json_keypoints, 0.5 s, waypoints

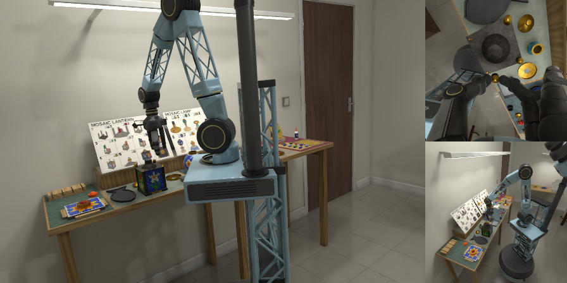R 373 -276 206, -3 4 -100, 18 -98 -4, 13, tips 0 -21 176, 30 108 170, 0 16 178, -30 103 172. Base. Camera 20 1084 502, 5 -98 -20, -100 -4 -9
{"arm": {"points": [376.8, -280.4, 325.5, 370.2, -259.5, 206.3, 376.2, -292.3, 204.9], "thumb": [0.0, -21.1, 175.5], "index": [30.3, 108.1, 170.2], "middle": [0.0, 15.6, 178.1], "ring": [-30.3, 103.4, 172.1]}, "base": [0.0, 0.0, 0.000]}

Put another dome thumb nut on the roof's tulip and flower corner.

{"arm": {"points": [392.0, -258.6, 336.9, 379.6, -248.7, 217.5, 397.3, -258.2, 216.6], "thumb": [0.0, -16.6, 173.9], "index": [30.3, 113.0, 166.5], "middle": [0.0, 9.7, 175.7]}, "base": [0.0, -0.1, 0.000]}
